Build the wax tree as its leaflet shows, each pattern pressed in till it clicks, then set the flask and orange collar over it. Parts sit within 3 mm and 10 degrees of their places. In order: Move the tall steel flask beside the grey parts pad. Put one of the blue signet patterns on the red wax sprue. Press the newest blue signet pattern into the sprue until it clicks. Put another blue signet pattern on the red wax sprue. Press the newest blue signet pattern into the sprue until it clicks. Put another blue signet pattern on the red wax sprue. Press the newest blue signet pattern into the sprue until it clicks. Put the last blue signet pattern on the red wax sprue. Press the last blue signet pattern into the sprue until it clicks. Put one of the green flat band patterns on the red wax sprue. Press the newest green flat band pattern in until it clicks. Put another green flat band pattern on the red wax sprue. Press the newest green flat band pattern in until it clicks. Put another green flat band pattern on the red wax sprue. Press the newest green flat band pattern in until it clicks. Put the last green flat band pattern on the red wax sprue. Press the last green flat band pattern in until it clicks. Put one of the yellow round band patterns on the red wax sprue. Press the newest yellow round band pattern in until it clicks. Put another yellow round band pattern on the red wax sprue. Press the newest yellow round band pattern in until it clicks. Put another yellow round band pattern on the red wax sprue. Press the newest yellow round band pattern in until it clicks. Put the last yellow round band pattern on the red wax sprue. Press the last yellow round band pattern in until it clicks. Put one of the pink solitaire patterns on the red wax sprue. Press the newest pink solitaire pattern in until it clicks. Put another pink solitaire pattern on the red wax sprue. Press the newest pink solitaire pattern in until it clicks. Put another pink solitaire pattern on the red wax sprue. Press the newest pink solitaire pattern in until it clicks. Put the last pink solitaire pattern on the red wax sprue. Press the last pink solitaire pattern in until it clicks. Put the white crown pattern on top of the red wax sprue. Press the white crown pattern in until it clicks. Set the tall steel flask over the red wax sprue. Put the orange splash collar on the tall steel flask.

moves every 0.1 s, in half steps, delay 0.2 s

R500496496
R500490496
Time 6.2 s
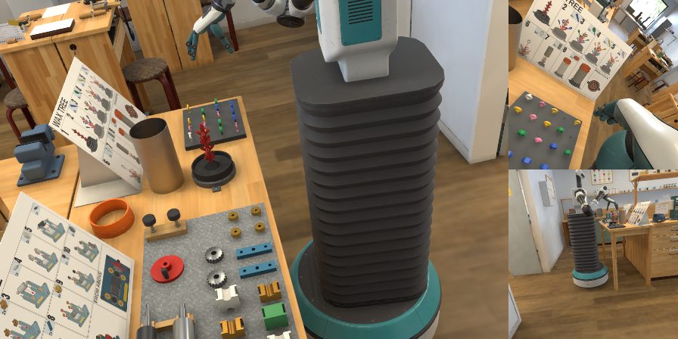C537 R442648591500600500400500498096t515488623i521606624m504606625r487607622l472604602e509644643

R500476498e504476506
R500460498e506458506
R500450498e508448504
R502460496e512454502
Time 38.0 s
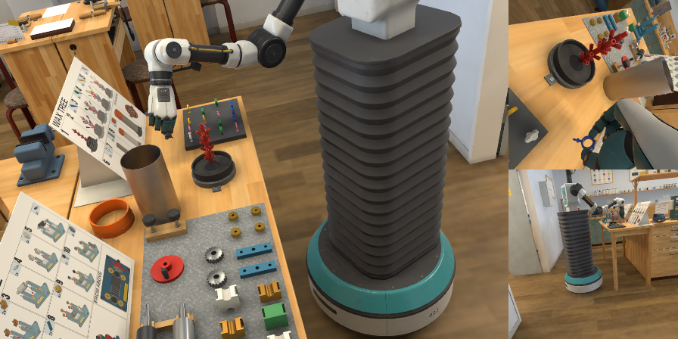C537 R407678532470595505533516407008t515530624i515563625m507544568r490541561l479540555e482642578

R548464405497452477500
R560468412498450480500
R572476419499450483500
R576490436498458487500
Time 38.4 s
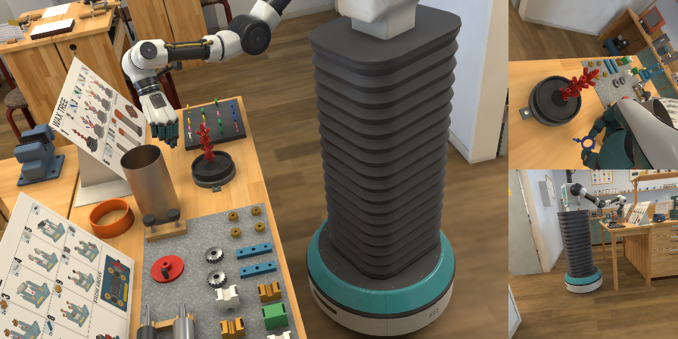C537 R414673513485599496561507421008t515530624i515563625m507544568r490541561l479540555e476628566

R570512461500472493500
R553528485500486496500
R532526498
R515516502
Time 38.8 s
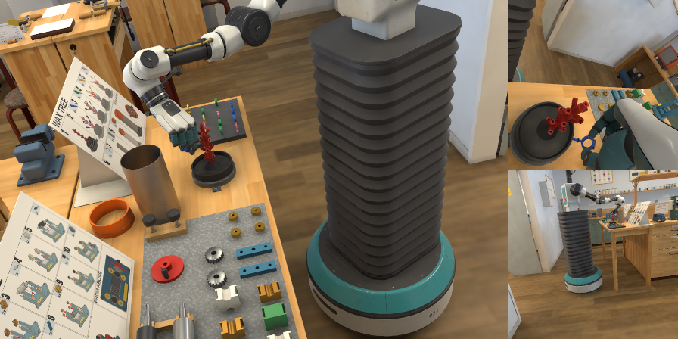C537 R429673501494600493580501440008t515530624i515563625m507544568r490541561l479540555e477618556

R509506501
hold
hold
hold
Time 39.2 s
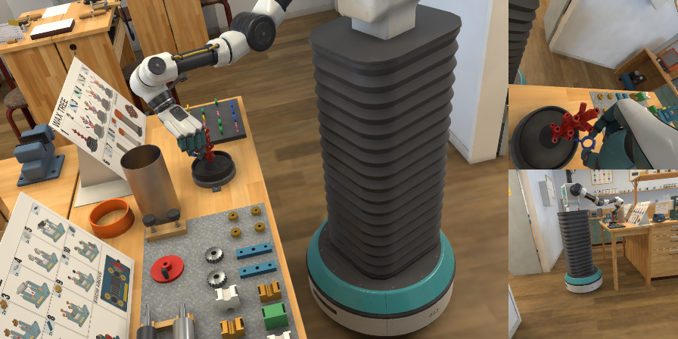C537 R431677501495600493581500441008t515530624i515563625m507544568r490541561l479540555e480622556

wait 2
R505496503
hold
R503496502
hold
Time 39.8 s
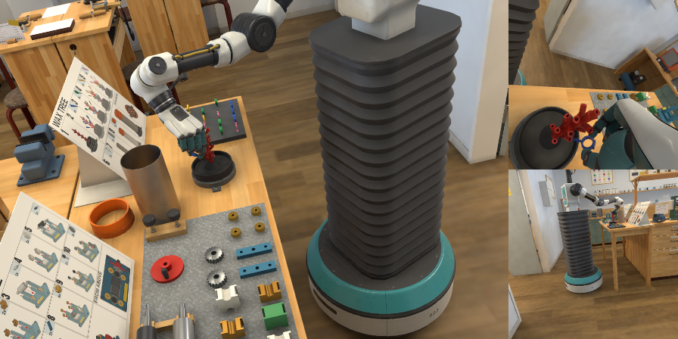C537 R432677502495600493581500441008t515530624i515563625m507544568r490541561l479540555e480623556

hold
hold
R504498500498504499500
R505500499498506499500
R508502502
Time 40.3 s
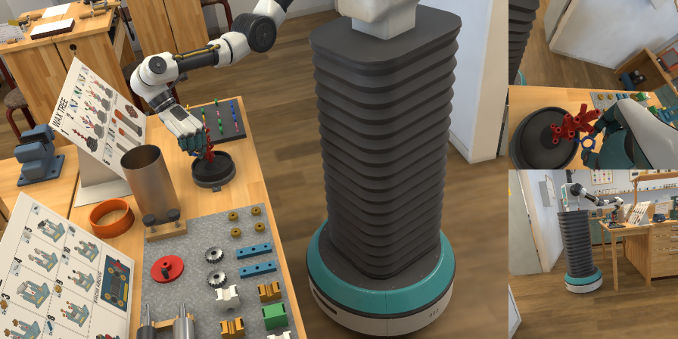C537 R432676502495600493580500440008t515530624i515563625m507544568r490541561l479540555e480623556

R509504505500502500500
R509504505
R507504504
R507504504
